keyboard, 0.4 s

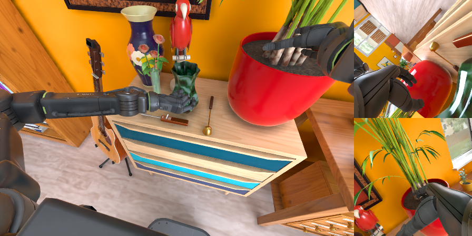R 220 123 313, -46 38 80, 85 -6 52, 81, tips 13 -10 103, 18 89 104, 3 90 105, -11 90 102, -24 88 86. L 33 346 395, 63 4 77, -74 -27 62, 38, tips 13 -14 105, 20 -64 106, 5 -65 105, -8 -34 56, -18 -33 50. Camera 1372, 0 76 65, 100 0 0

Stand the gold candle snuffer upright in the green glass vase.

L> d30 f37 k21 q13 j1
